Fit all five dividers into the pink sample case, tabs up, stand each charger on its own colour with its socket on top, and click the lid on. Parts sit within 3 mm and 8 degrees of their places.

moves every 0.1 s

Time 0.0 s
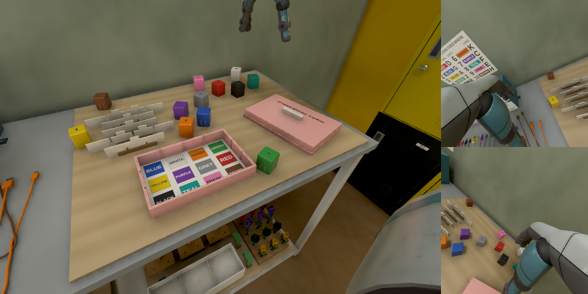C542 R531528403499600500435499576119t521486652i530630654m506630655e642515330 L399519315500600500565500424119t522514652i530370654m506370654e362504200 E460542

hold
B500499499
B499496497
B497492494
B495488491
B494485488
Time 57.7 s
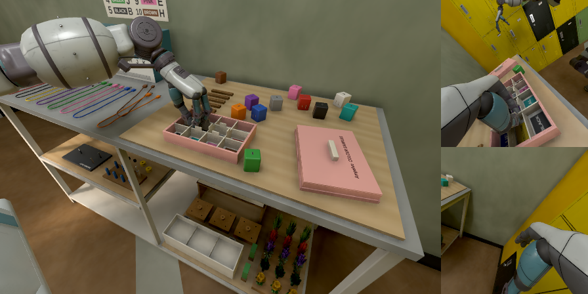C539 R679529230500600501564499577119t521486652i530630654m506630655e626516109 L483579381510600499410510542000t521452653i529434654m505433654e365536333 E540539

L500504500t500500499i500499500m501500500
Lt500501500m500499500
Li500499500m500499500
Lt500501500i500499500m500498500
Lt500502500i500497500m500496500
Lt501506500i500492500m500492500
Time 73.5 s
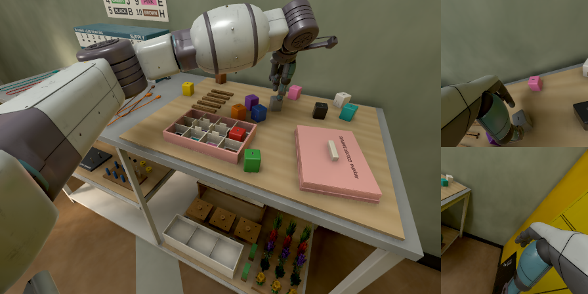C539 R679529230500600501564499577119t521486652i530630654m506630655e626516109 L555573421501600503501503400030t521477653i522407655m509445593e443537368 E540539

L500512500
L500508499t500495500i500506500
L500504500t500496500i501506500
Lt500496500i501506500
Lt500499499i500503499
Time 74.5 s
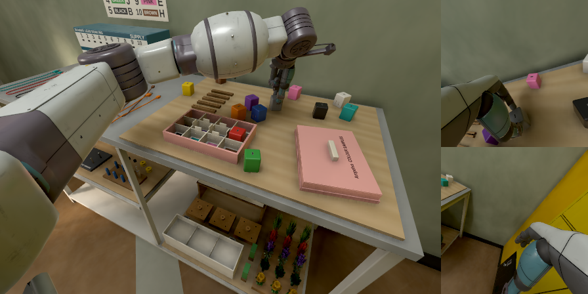C539 R679529230500600501564499577119t521486652i530630654m506630655e626516109 L555575421500600503501503400019t521471653i523417655m509446587e442538367 E540539

L495479495500502500500m500500496e495489500
L490473490500504500500m500500496e486487499
L480471482500507500500e472488497
L472473474500508500500i501511497m500500496e463490495
L464478469500509500500
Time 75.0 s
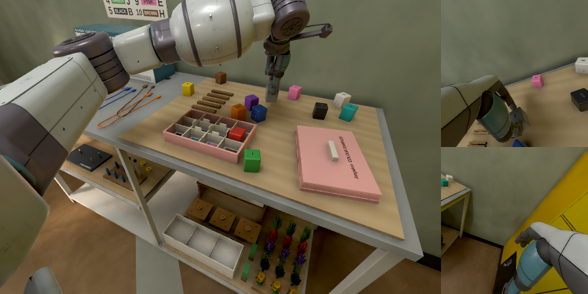C539 R679530230500600501564499577119t521486652i530630654m506630655e626516109 L546563413501600504491504400019t521471653i523417655m509446581e433533366 E540539

L461482465499510500500t502487497m500499497
L460487463499510500500
L460491462499510500500e451499486
L459494462499510501500e449496483
L458496462498511501500
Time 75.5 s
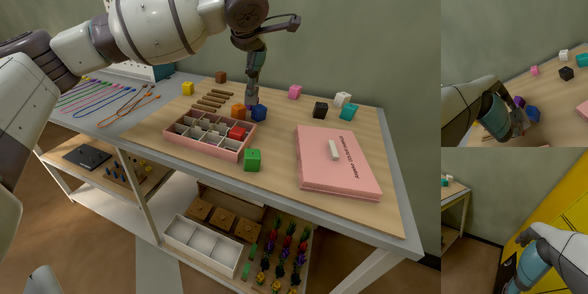C539 R679529230500600501564499577119t521486652i530630654m506630655e626516109 L525557394501600505473505404019t522470653i523416655m509445579e407532360 E540539

L458498462498511500500
L459502462498510500500
L461505464499509500500
L465508467499508501500
L474511476499506501500
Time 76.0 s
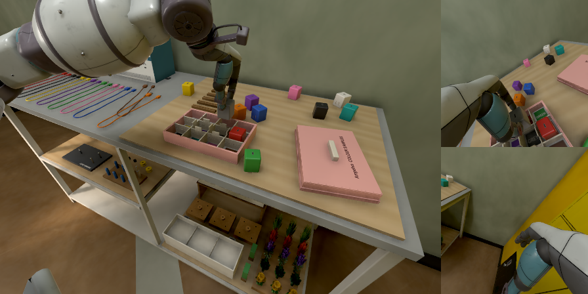C539 R679529230500600501564499577119t521486652i530630654m506630655e626516109 L506559376502600505458505409019t522470653i523416655m509445579e383533347 E540539

L484513484498504500500
L492512493
L497509498
L500506501
hold
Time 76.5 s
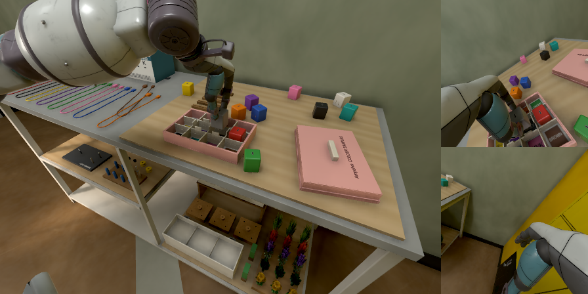C539 R679529230500600501564499577119t521486652i530630654m506630655e626516109 L503564373502600503456504410019t522470653i523416655m509445579e376534342 E540539

L500501500
hold
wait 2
L500503500
L500507500501499501500
L500513500
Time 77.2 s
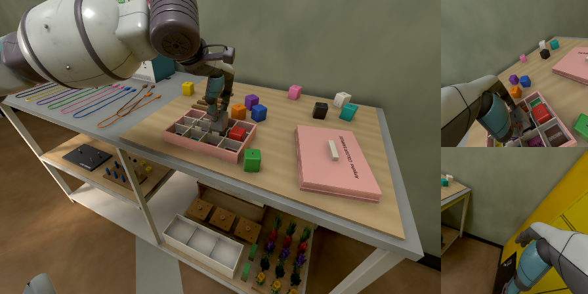C539 R679529230500600501564499577119t521486652i530630654m506630655e626516109 L503566373501600504457504410019t522470653i523416655m509445579e376534342 E540539

L500517499
L499519500
L499517500t501491499i501509498
L500511500t500497500i500503500
L501506499t500501500i500499500
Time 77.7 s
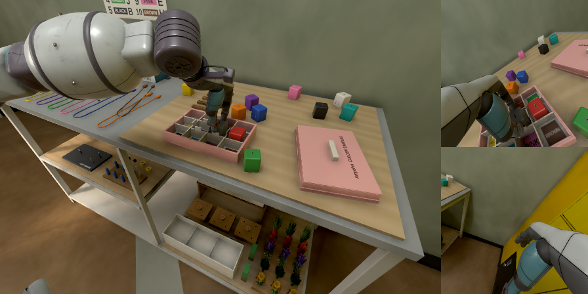C539 R679529230500600501564499577119t521486652i530630654m506630655e626516109 L503573373501600504457504410021t522471653i522415655m509445579e375536342 E540539

hold
L500500500
Lt500501500i500499500
Lt500502500i499498500
Lt500503500i499497500
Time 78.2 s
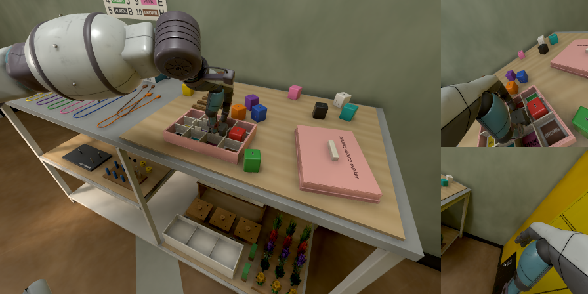C539 R679529230500600501564499577119t521486652i530630654m506630655e626516109 L503574373501600504457504410024t522473653i522413655m509445579e375536342 E540539

L500499500t500501500m500501505
L500495500t500499500m500502509
L500489501t500499500i500499500m500501509
L504482506500503500500t500503500i500496499m500499507
L508479513500506500500t500504500i500495499m500500503e506494505
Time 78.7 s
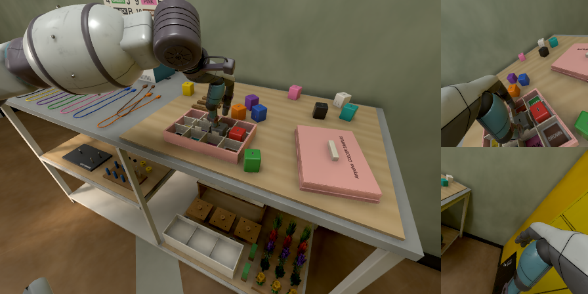C539 R679529230500600501564499577119t521486652i530630654m506630655e626516109 L504568375501600504454504411027t522475653i522409655m509446590e376536342 E540539

L515481525500509500500m500500503e512494509
L521484535500512500500m500500502
L525489542499515500500t500501500
L526492546499516499500
L527496547500516499500
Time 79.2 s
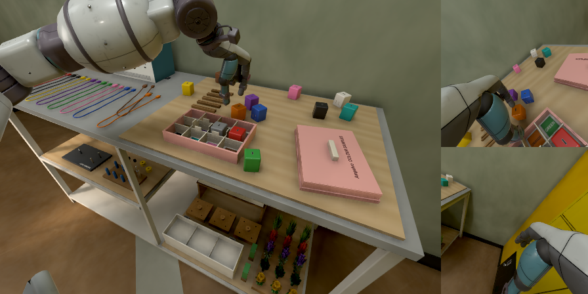C539 R679529230500600501564499577119t521486652i530630654m506630655e626515109 L515561394502600502435503424031t521478653i522406654m509446592e385534349 E540539

L528497546501516499500e527499516
L528499546501516499500
L527502546501516499500
L526507544500515499500
L523509539500513499500
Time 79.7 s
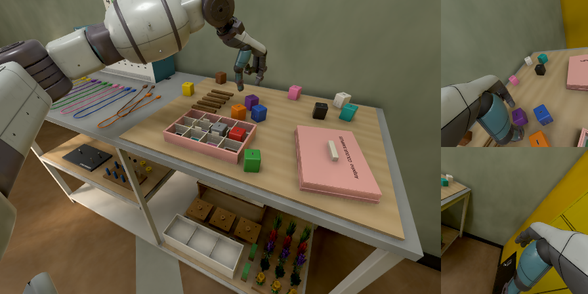C539 R679530230500600501564499577119t521486652i530630654m506630655e626516109 L529563417503600501416503445031t521478653i522406654m509446592e402536358 E540539

L516511528501509499500
L510512517501506499500
L504511508
L501509503
L500505501e497498499
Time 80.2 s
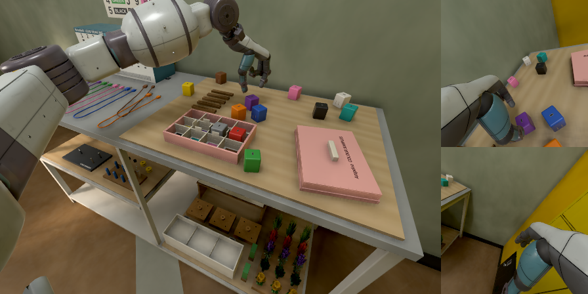C539 R679529230500600501564499577119t521486652i530630654m506630655e626516109 L533568424504600501413504452031t521478653i522406654m509446592e409538360 E540539

hold
L500500499
hold
hold
hold
L500504500
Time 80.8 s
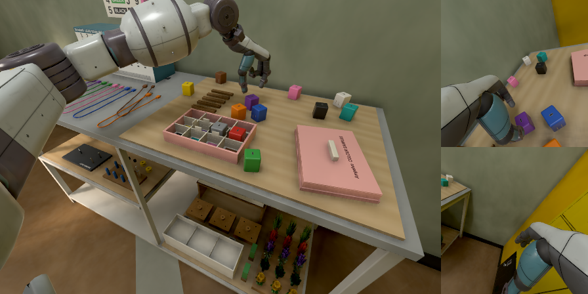C539 R679529230500600501564499577119t521486652i530630654m506630655e626516109 L533568423504600502413504451031t521478653i522406654m509446592e408537360 E540539

L500509499
L500514499
L500516500t500498500
L500515500t500495500i500504500
L500512500t500495500
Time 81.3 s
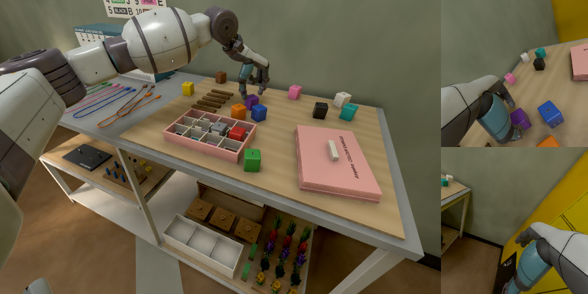C539 R679529230500600501564499577119t521486652i530630654m506630655e626516109 L533575423504600501413504451027t522475653i522408654m509446592e407539360 E540539

L500508500t500496500i500504500
L500504500t500496500i500504500
hold
Lt499496500i500503501
Lt499496500i500503501
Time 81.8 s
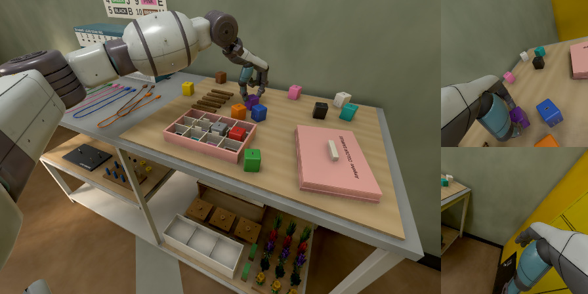C539 R679529230500600501564499577119t521486652i530630654m506630655e626516109 L533576423504600501413504451020t521470653i522412655m509446592e407540360 E540539

Lt500501500i500501500
L500499501t501497499i501504499m500500499
L500494500t501492498i501509498m500500496
L500487499500499500500t501488497i501511497
L496478495500497500500m500500496
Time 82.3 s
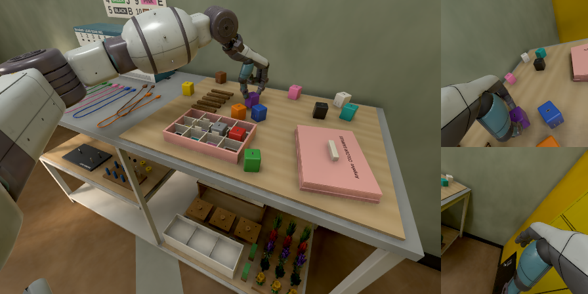C539 R679529230500600501564499577119t521486652i530630654m506630655e626516109 L533573423504600501413504451018t522469653i522414654m509446589e407540360 E540539

L490472489500493501500t501488498i502511498m500500496
L480471480500490501500m500500496e478487491
L472472471500487500500m500500496
L465478464500486500500m500500496
L462483461500485500500
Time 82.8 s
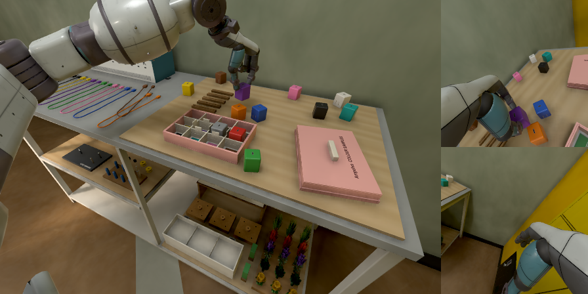C539 R679529230500600501564499577119t521486652i530630654m506630655e626516109 L520560410503600503425504434018t522468653i523414655m509446582e395535355 E540539

L461489460500485500500m500500497
L461492459499485500500
L461497458499485501500m500499498
L461500458499485501500
L462503460499486501500
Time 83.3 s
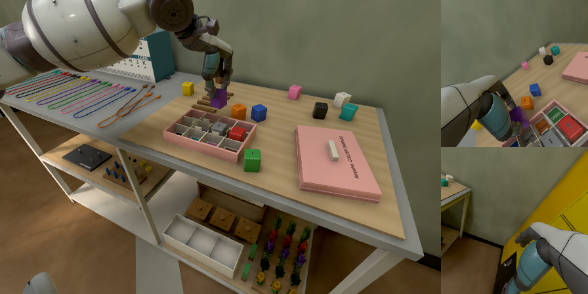C539 R679529230500600501564499577119t521486652i530630654m506630655e626516109 L500557389503600504446505416019t522468653i523414655m509445579e376534342 E540539

L465507464499487501500
L474510473499490501500
L483513483499494501500
L492513492
L498511498
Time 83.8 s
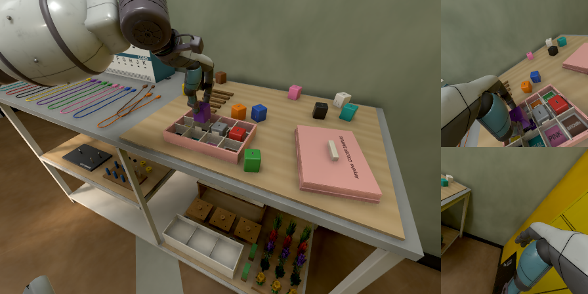C539 R679529230500600501564499577119t521486652i530630654m506630655e626516109 L490563378502600504456505410019t522468653i523414655m509445579e365534332 E540539

L500507500
hold
hold
hold
L500503501500499500500
L500508501
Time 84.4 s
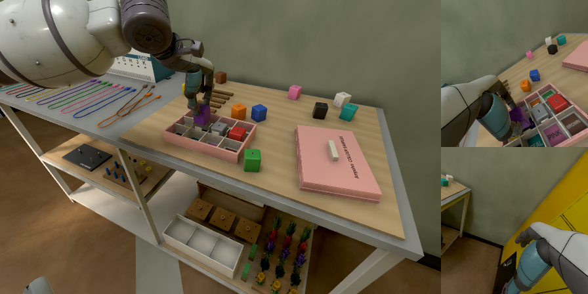C539 R679529230500600501564499577119t521486652i530630654m506630655e626516109 L490564379502600504456504410019t522468653i523414655m509445579e365534332 E540539

L500514501500499500500
L500517500
L500518500
L500517500t502492498i501509498
L500512500t500497500i500503500
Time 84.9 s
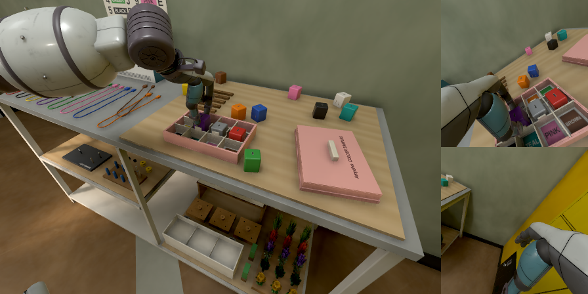C539 R679529230500600501564499577119t521486652i530630654m506630655e626516109 L490572379502600503457504410019t522468653i523414655m509445579e364534331 E540539

L500506500t500501500i500499500
hold
Li500499500
Lt500501500
Lt500502500i500498500
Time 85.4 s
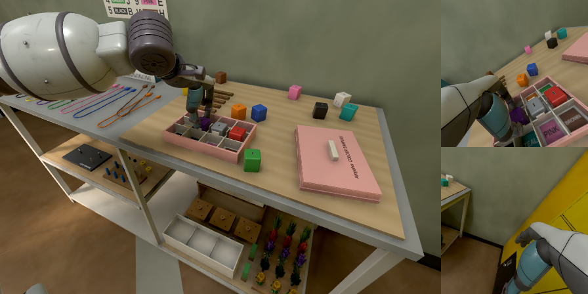C539 R679529230500600501564499577119t521486652i530630654m506630655e626516109 L490574379502600504457504410021t522470653i523412655m509445579e364534331 E540539

Lt500503500i500499500m500501503
Lm500500507
Lm500501509
Lt500501500i499500500m500500508
Li499499500m500500506
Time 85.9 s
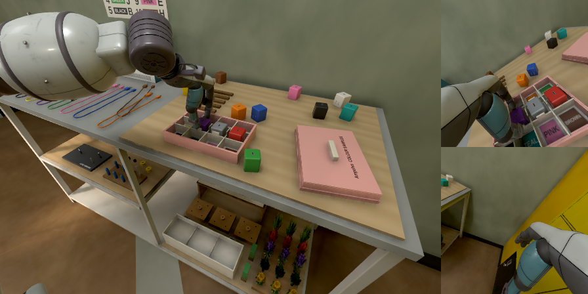C539 R679529230500600501564499577119t521486652i530630654m506630655e626516109 L490574379502600504457504410024t522473653i522411655m509446589e364534331 E540539

hold
hold
L500494500m499500501
L499488501
L495482506m500500501
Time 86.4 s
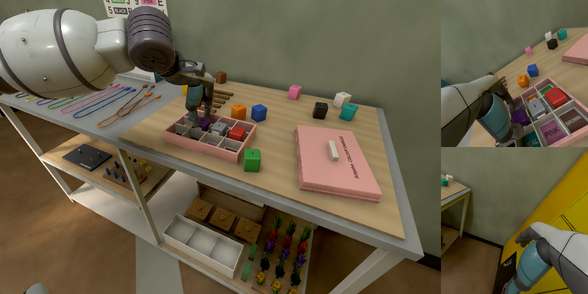C539 R679529230500600501564499577119t521486652i530630654m506630655e626516109 L490572379502600504457504410025t521473653i522410655m508446592e364534331 E540539

L490480512
L487482515
L487487514
L492494509
L497497504
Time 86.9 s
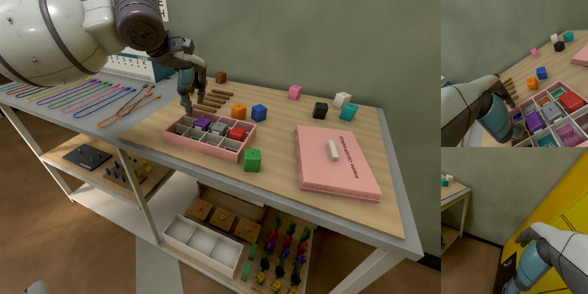C539 R679529230500600501564499577119t521486652i530630654m506630655e626516109 L484564385502600504457504410025t521473653i522410655m509446593e362533329 E540539

hold
L500500500
L500500500
L499496504
L498491510
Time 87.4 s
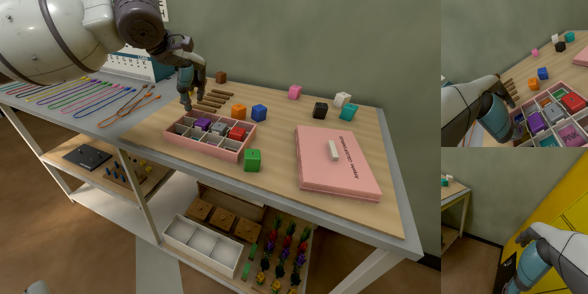C539 R679529230500600501564499577119t521486652i530630654m506630655e626516109 L484563386502600504457504410025t521473653i522410655m509446593e362533329 E540539

L495490520500499500500
L493491530500498500500t500502500
L491492542500497500500t500505500i500497500
L490494550500496500500t500504500
L488496555500496500500
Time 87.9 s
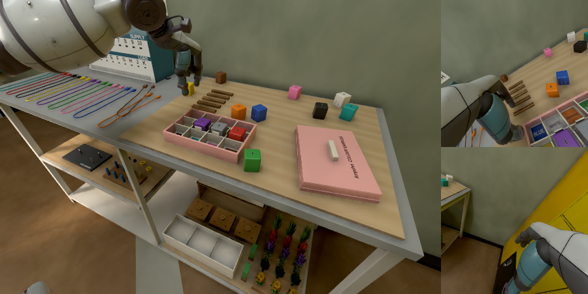C539 R679529230500600501564499577119t521486652i530630654m506630655e626516109 L480559405502600503461503408030t521477653i522407655m509446593e365534333 E540539

L487498557501496501500
L487499558501496500500
L488501558501496500500
L488504558501496500500
L488506557501496500500e519501516
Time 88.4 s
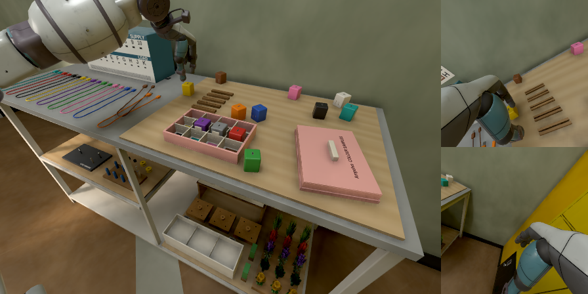C539 R679529230500600501564499577119t521486652i530630654m506630655e626516109 L473559435502600502468502405031t521477653i522407655m509446593e374536341 E540539

L488509554502496500500
L489510549502497500500
L492515537502498501500
L495516524501498501500
L498515511
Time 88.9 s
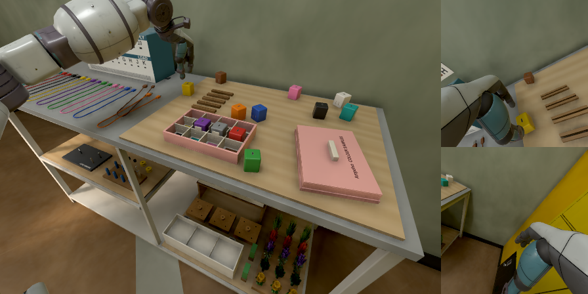C539 R679529230500600501564499577119t521486652i530630654m506630655e626516109 L469566454501600502472502404031t521477653i522407655m509446593e382537347 E540539

L499510503
L499505500
hold
hold
hold
L500504500501501499500
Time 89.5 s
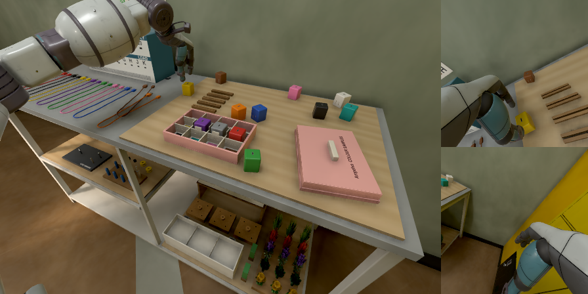C539 R679529230500600501564499577119t521486652i530630654m506630655e626516109 L469568455501600503472503404031t521477653i522407655m509446593e382538347 E540539

L500509500501503499500
L500514500
L500516500t500497500i500503500
L500515500t500494500i500506500
L500512500t500494500i500506500
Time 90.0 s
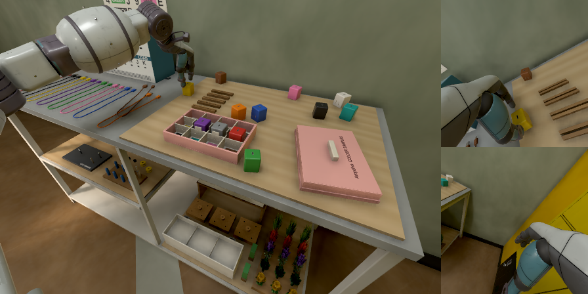C539 R679529230500600501564499577119t521486652i530630654m506630655e626516109 L469574455502600504470504405027t521475653i522410655m509446593e381539346 E540539

L501507500t500495500i501506500
L501504500t500496500i501507500
L501502500t500501500i501503500
Lt500497499i500505499m500500499
Lt501492498i501509497m500500496
